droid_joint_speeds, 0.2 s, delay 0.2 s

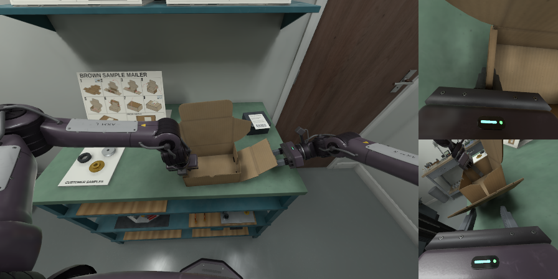R joints 87 56 -114 78 -25 64 -119, 525 -186 71, -10 91 -41, 95 -4 -31, 55. L joints 93 41 -108 113 -67 -24 -10, 486 137 23, 36 -1 -93, 16 -99 7, 9. Torso joints 745. Base. Head 6 46. Camera 136 7 577, 69 7 -72, 10 -100 0

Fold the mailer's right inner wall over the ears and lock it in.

[-0.44, 0.02, 0.69, 0.13, -0.39, -0.30, 0.96, 0.50, 0.00, -0.04, -0.01, -0.01, -0.04, -0.03, 0.04, 1.00, -0.001, 0.000, 0.000, 0.00, 0.00, 0.00]
